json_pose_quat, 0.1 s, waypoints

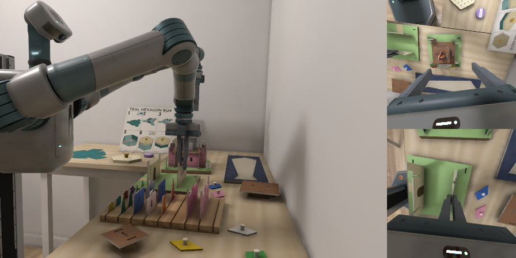R 521 107 77, 0 0 -100, 97 -26 0, 8. L 599 442 288, 0 0 -100, 0 100 0, 128. Base. Camera 429 -990 340, 12 99 -11, 99 -11 3
{"right": {"position": [0.521, 0.107, 0.077], "rotation": [0.001, 0.793, 0.609, -0.002], "gripper": 0.008}, "left": {"position": [0.599, 0.442, 0.288], "rotation": [0.001, 0.000, 1.000, -0.002], "gripper": 0.128}, "base": [0.000, 0.000, 0.000]}

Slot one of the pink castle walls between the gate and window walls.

{"right": {"position": [0.521, 0.107, 0.083], "rotation": [0.000, 0.798, 0.602, -0.001], "gripper": 0.009}, "left": {"rotation": [0.000, 0.000, 1.000, 0.000]}}
